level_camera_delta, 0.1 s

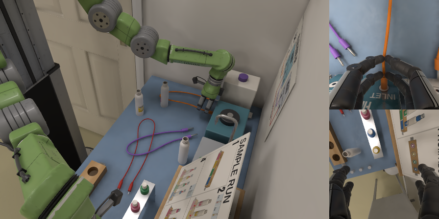R -118 589 159, 6 100 1, 80 -4 -60, 126, tips 18 -74 147, 18 74 147, -18 74 147, -18 -74 147. L 204 807 805, -15 99 -5, 44 11 89, 0, tips 19 8 148, 18 -7 147, -18 -8 147, -18 9 146. Base. Camera 867, 2 71 70, 100 -3 0

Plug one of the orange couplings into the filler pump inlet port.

R502501499500500500500i500500500m500500500r500500500 L503500498499500498500t500479489i500527484m500524487r500477488 B500500500
